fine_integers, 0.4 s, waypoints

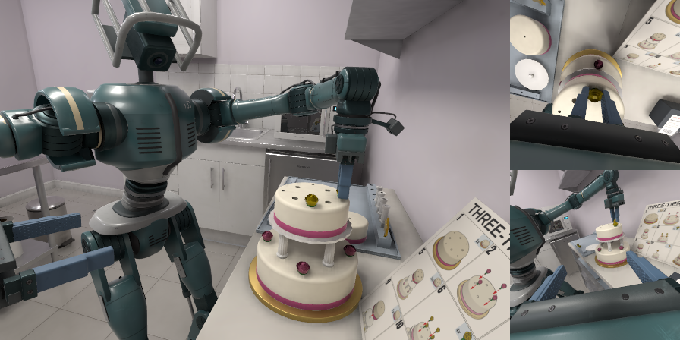R 393 -318 239, 8 99 -9, 100 -8 1, 110. L 562 109 230, 1 0 -100, 44 -90 0, 23. Base. Camera 757 -429 438, -59 75 -30, 77 63 4
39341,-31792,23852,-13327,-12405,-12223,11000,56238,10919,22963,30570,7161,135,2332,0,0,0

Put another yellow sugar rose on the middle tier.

39380,-31764,23885,-13330,-12401,-12220,11000,56158,10935,22695,30591,7171,118,4032,-4,23,3
